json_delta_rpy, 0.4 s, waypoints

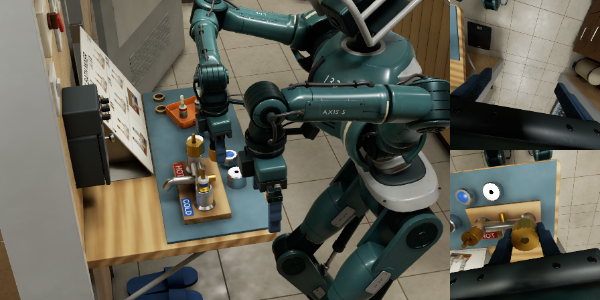R 385 10 183, -1 0 -100, -11 99 0, 40. L 371 466 396, 0 0 -100, 0 100 0, 110. Base. Camera 601 1456 1263, -13 -80 -59, -98 19 -4

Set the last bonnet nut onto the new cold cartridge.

{"right": {"position": {"x": 39.6, "y": 4.6, "z": -11.8}, "rotation": {"roll": 0.0, "pitch": -0.7, "yaw": 25.6}, "grip": 0.28}, "left": {"position": {"x": 0.3, "y": 0.0, "z": -0.2}}, "base": {"forward": 0.3, "left": 0.2, "turn_left": 0.0}}
